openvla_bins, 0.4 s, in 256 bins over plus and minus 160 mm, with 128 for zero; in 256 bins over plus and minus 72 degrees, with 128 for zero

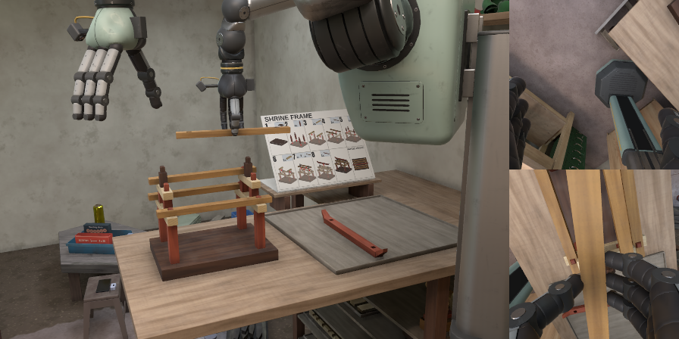R -56 -111 1269, 2 97 26, -16 -25 95, 18, tips 0 -19 144, 23 17 146, 0 17 146, -23 18 146. L -208 -105 754, 3 97 24, 48 -23 85, 126, tips 0 76 145, 23 -74 147, 0 -74 147, -23 -74 147. Base. Camera 559, -3 -97 -24

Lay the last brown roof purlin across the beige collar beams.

89 176 111 128 114 125 7 128 128 128 128 128 128 128 128 128 128 128 128 128 128 127 128 128 128 255 128 128 128 128 128 128 128 128 128 128 128 128 128 128 128
